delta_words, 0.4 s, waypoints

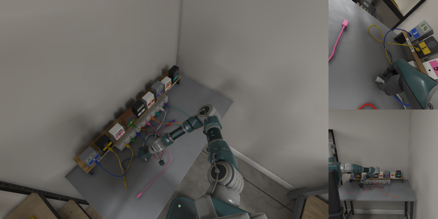R -127 1104 339, -5 99 12, -96 -1 -28, 1, tips 15 35 124, 16 58 125, 6 44 72, -10 40 64, -21 39 58. Base. Camera 1119, 0 83 55, 100 0 0

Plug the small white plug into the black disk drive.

R right 2 near 1 cw 1 close 1t502517495i502486495m500500496r500500496l501501496 B500500500
